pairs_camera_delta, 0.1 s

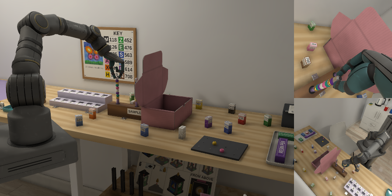R -134 -99 1457, 0 96 28, 100 1 -5, 3, tips 11 27 104, 16 48 105, 5 37 59. Base. Camera 498, -1 -96 -28

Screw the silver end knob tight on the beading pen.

position x=+0 y=+0 z=+0 grip=-3 thumb thumb_x=+5 thumb_y=+10 thumb_z=-3 index index_x=-1 index_y=-8 index_z=-3 middle middle_x=+0 middle_y=+0 middle_z=-1 | base forward=+0 left=+0 turn_left=+0.0
